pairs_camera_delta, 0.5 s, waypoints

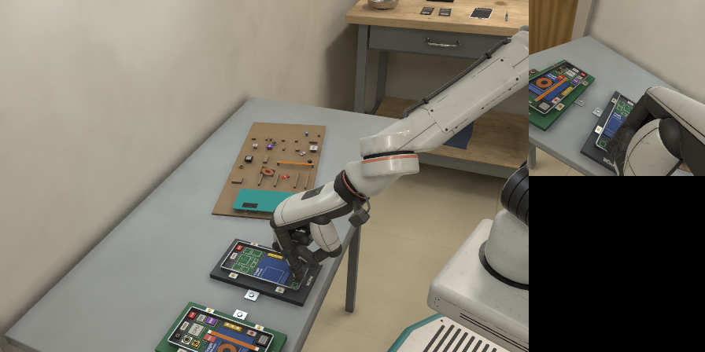R 65 180 910, 0 89 46, -92 -18 35, 0, tips 30 62 114, 25 65 176, 9 62 106, -14 57 94, -31 55 85. Base. Camera 706, -5 -82 -57

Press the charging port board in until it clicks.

position x=+1 y=+12 z=+7 rotation rx=+0.2 ry=+1.0 rz=+0.7 thumb thumb_x=+0 thumb_y=+0 thumb_z=+0 index index_x=-1 index_y=+5 index_z=+2 middle middle_x=+0 middle_y=+0 middle_z=+0 ring ring_x=+0 ring_y=+0 ring_z=+0 little little_x=+0 little_y=+0 little_z=+1 | base forward=+0 left=+0 turn_left=+0.0
